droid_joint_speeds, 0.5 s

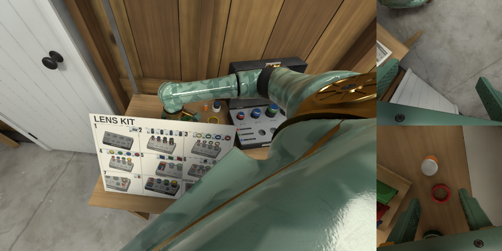R joints 46 49 -69 100 86 -95 36, 411 -265 860, 1 0 -100, -65 76 -1, 54. L joints 80 62 -66 127 139 -131 94, 363 268 1127, 0 1 -100, 30 95 1, 110. Torso joints 417. Base. Head -42 55. Camera 95 -48 1444, 43 -38 -82, -67 -74 0

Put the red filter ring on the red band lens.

[-0.07, -0.16, -0.01, -0.27, -0.15, 0.15, -0.15, 0.51, 0.00, 0.00, 0.00, 0.00, 0.00, 0.00, 0.00, 0.00, 0.000, 0.000, 0.000, 0.000, 0.00, 0.00]
